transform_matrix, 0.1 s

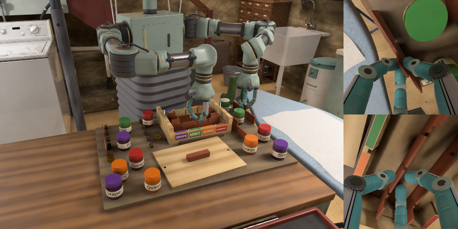R 475 -32 70, -1 -5 -100, -97 24 0, 17, tips 0 -18 146, 13 8 146, -13 8 146. L 491 199 67, 1 0 -100, -21 -98 0, 5, tips 0 12 148, 7 -5 147, -9 -6 147. Base. Camera 1157 -578 549, -75 46 -47, 53 85 -1
right matrix: -0.243 -0.970 -0.007 0.475 -0.969 0.243 -0.048 -0.032 0.048 -0.005 -0.999 0.070; gripper: 0.017; thumb: 0.000 -0.018 0.146; index: 0.013 0.008 0.146; middle: -0.013 0.008 0.146
left matrix: 0.978 -0.208 0.009 0.491 -0.208 -0.978 -0.002 0.199 0.009 0.000 -1.000 0.067; gripper: 0.005; thumb: 0.000 0.012 0.148; index: 0.007 -0.005 0.147; middle: -0.009 -0.006 0.147
base: 0.000 0.000 0.000

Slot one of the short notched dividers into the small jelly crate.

right matrix: -0.269 -0.963 -0.010 0.471 -0.962 0.269 -0.049 -0.043 0.049 -0.004 -0.999 0.122; gripper: 0.018; thumb: 0.000 -0.017 0.147; index: 0.014 0.009 0.146; middle: -0.015 0.008 0.146
left matrix: 0.980 -0.199 0.009 0.491 -0.199 -0.980 -0.003 0.197 0.009 0.001 -1.000 0.109; gripper: 0.011; thumb: 0.000 -0.014 0.132; index: -0.019 0.011 0.124; middle: 0.017 0.010 0.125
